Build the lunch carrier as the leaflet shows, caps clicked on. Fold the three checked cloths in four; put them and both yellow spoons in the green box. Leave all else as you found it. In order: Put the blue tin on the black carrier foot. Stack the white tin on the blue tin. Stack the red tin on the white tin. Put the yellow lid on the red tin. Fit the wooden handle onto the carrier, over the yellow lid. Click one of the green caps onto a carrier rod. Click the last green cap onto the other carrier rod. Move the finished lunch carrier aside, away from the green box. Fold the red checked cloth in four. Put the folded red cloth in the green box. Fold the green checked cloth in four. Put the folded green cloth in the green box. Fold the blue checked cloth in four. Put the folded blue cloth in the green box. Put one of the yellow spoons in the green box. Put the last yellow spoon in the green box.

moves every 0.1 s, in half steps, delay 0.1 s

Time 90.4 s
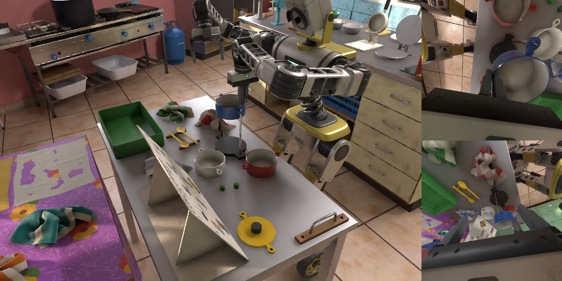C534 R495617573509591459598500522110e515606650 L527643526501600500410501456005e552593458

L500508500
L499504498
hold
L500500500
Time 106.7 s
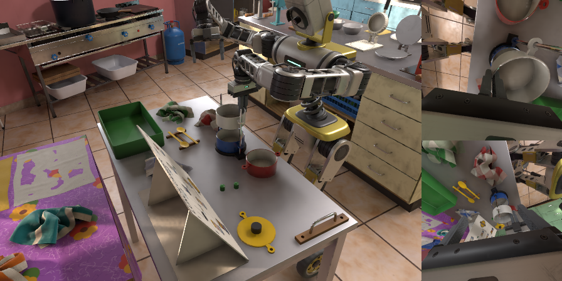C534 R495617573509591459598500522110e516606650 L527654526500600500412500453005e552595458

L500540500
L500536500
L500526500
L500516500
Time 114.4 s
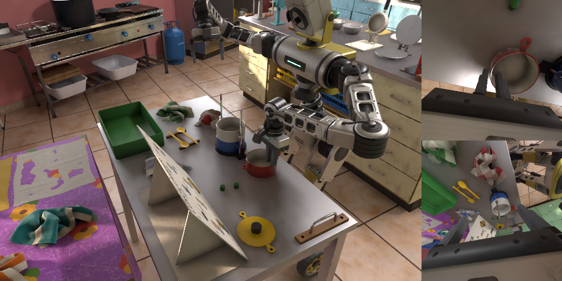C534 R495617573509591459598500522110e515606650 L549677472500600500452500588017e601619422

L501530502
L500522500
L500514500
L500506500
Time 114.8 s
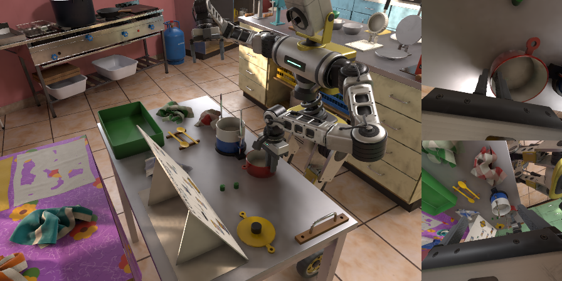C534 R495617573509591459598500522110e515606650 L549683472500600499452501588017e601622423

hold
hold
L500500500500500500483
hold
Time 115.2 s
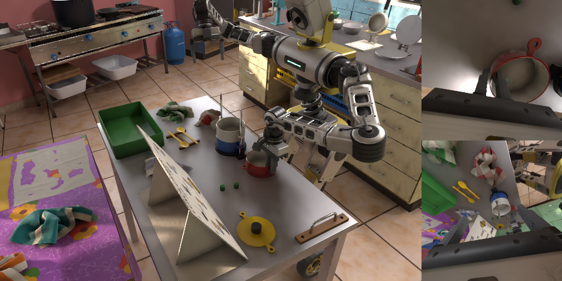C534 R495617573509591459598500522110e515606650 L549684472500600499452500588017e601622423

hold
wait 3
L500490500
L502478499
L502460499
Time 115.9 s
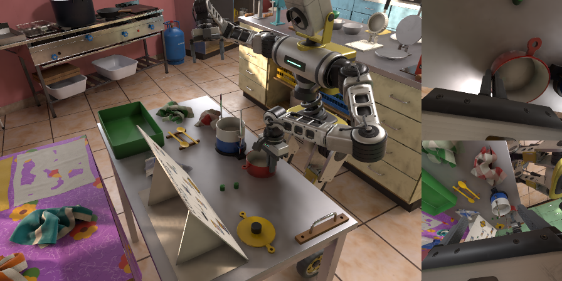C534 R495617573509591459598500522110e515606650 L549683472500600499452501588005e601622423

L502446499503498501500
L500438500503492501500
L501436502500484500500
L501438506500474500500
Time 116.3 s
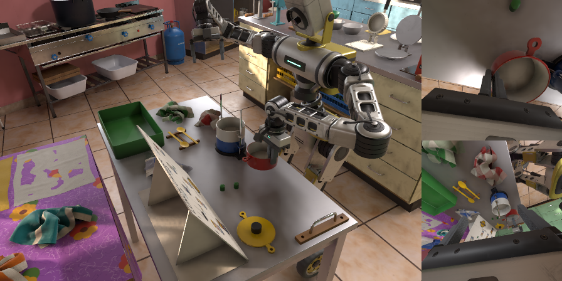C534 R495617573509591459598500522110e515606650 L549673471500600500450500587005e602618422

L501440509500468500500
L502442511500466500500
L500442512502464499500
L500442512502464499500e487468501
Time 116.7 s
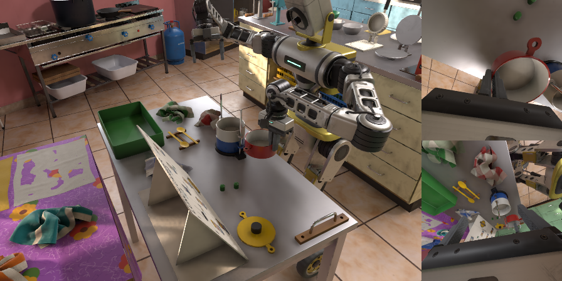C534 R495617573509591459598500522110e515606650 L550660473500600499432500573005e600613422

L502442511501464502500
L502442511501464502500
L500442512500464500500
L500442512500464500500
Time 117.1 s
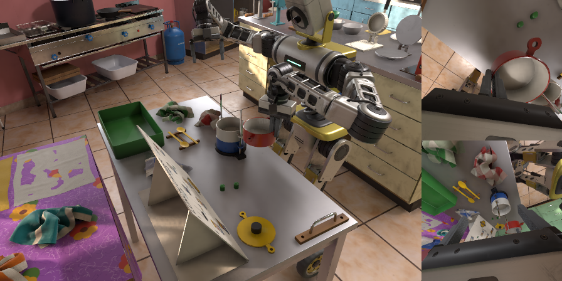C534 R495617573509591459598500522110e516606650 L550647475500600500414500552005e597606422

L500442512500464500500
L501444513500464500500e493452507
L496446517500464500500e494444509
L489456528501464502500e479454515
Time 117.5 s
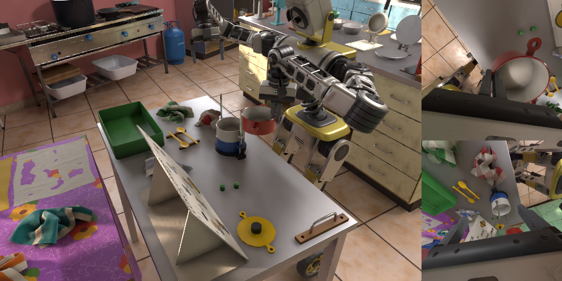C534 R495617573509591459598500522110e516606650 L550634478500600500403500526005e594598424

L484468538501464502500e465466519
L479478549500464500500e452470525
L473484555500464500500e446470531
L470486558501464502500e447470536
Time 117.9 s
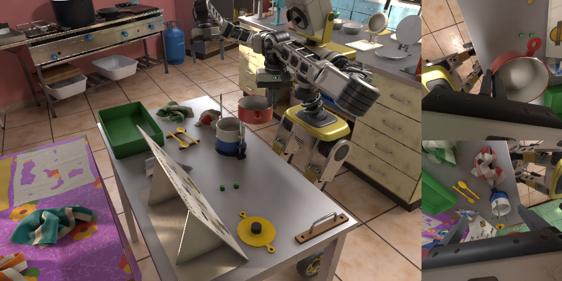C534 R495617573509591459598500522110e516606650 L547627486500600500400500499005e587589428

L470488561501466502500e449470539
L467490565501470502500e448470544
L464492567501476502500
L462494571501480502500
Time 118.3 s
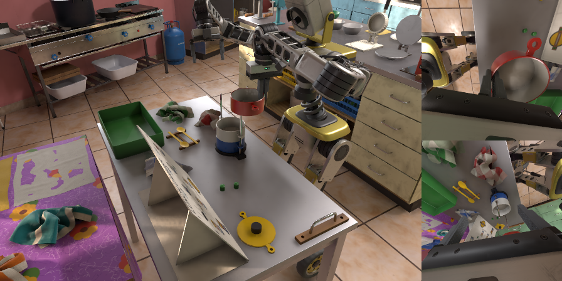C534 R495617573509591459598500522110e516606650 L541624499500600500404500473005e575583437

L461498574500482500500
L461500574500484500500
L462502571501486502500
L470508558501490502500e468490551
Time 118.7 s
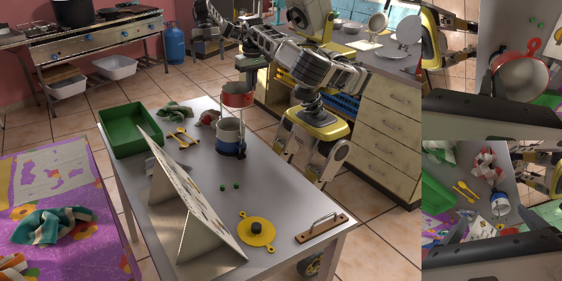C534 R495617573509591459598500522110e516606650 L532624516501600500408501460005e562579451

L478518544501492502500
L487528525
L494538509
L498540501
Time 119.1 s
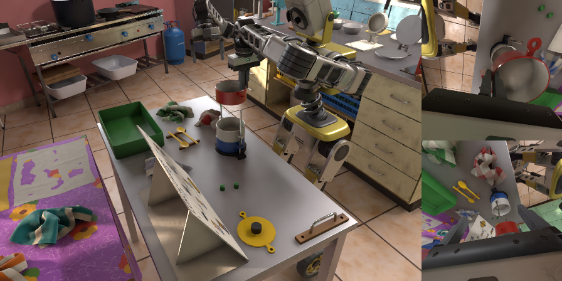C534 R495617573509591459598500522110e515606650 L527628526501600500411501454005e556579460

L502538499
L502528499
L500516500
L500506500
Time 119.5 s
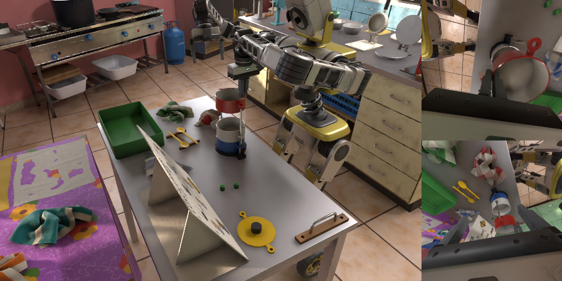C534 R495617573509591459597500522110e515606650 L527636526500600501411501454005e555583459

hold
hold
hold
L500500500498498501500
L497502499
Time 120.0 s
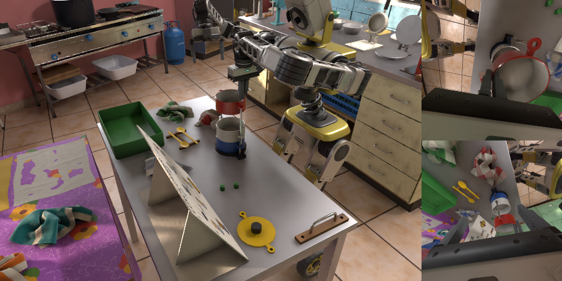C534 R495617573509591459598500522110e515606650 L527637526500600501411501454005e555583459

L497504499
L500506500
L500508500
L500510500
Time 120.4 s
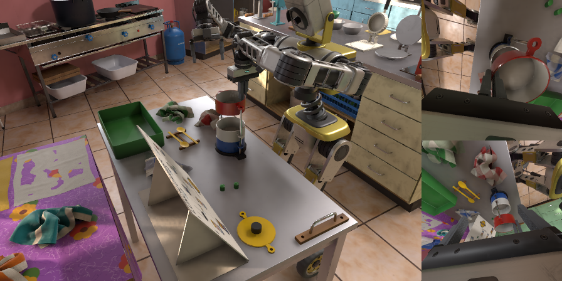C534 R495617573509591459598500522110e515606650 L527638526500600500411500454005e555584459

L500510500
L500510500
L500510500
L500510500
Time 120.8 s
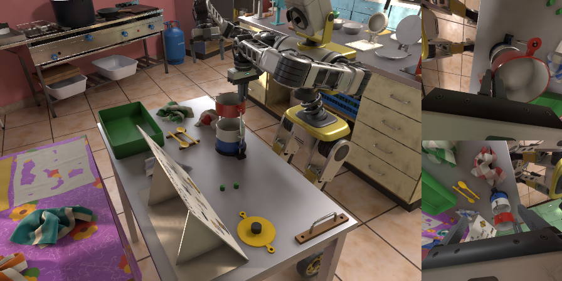C534 R495617573509591459598500522110e515606650 L527641526500600500411500454005e554585459

L500510500
L500510500
L500508500e500498500
L500506500e500496500
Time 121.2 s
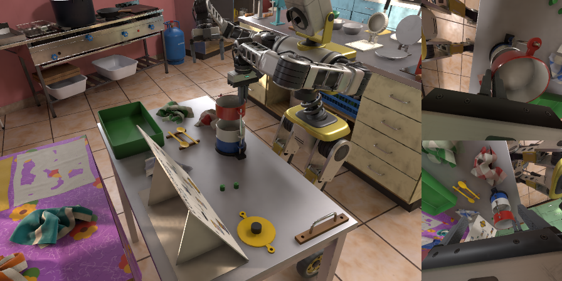C534 R495617573509591459598500522110e515606650 L527643526500600500411500454005e554586459

Le500498500
hold
hold
hold
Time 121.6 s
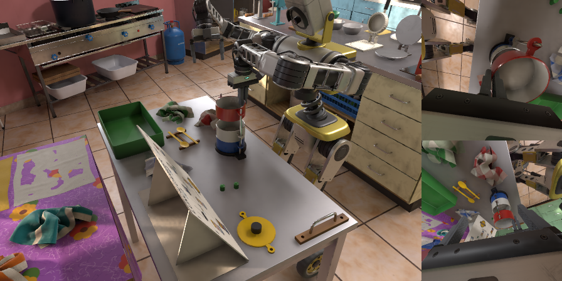C534 R495617573509591459598500522110e516606650 L527644526500600500411500454005e554586459

L500504500
L500510500
L500520500
L500526500
L499528498
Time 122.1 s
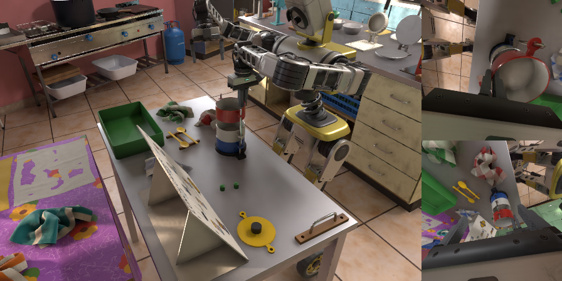C534 R495617573509591459598500522110e516606650 L527647526500600500411500454005e553587459

L499526498
L500520500
L500514500
hold
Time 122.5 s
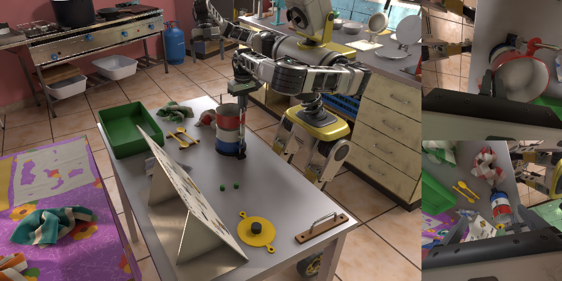C534 R495617573509591459598500522110e516606650 L527652526500600500411500454005e553590458

hold
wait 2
L498500501
L498502501
L500506500
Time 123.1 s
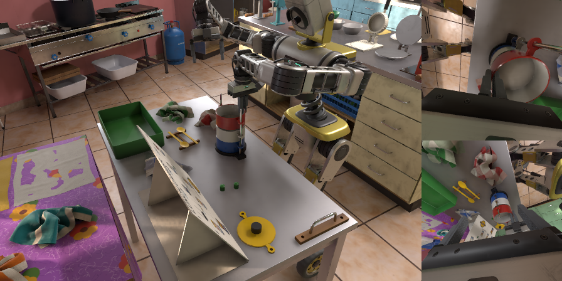C534 R495617573509591459598500522110e516606650 L527653526500600500411500454005e552591459

L500506500
L500506500
L500508500
L500508500
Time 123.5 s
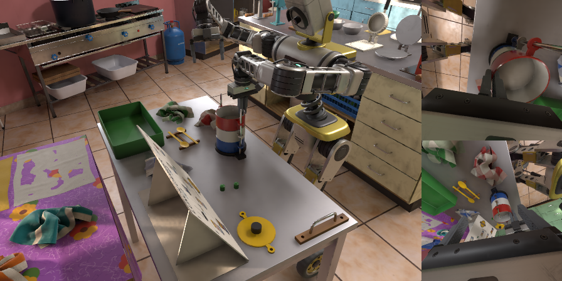C534 R495617573509591459598500522110e516606650 L527655526500600500411500454005e552592459

L500506500
L500498500
hold
hold
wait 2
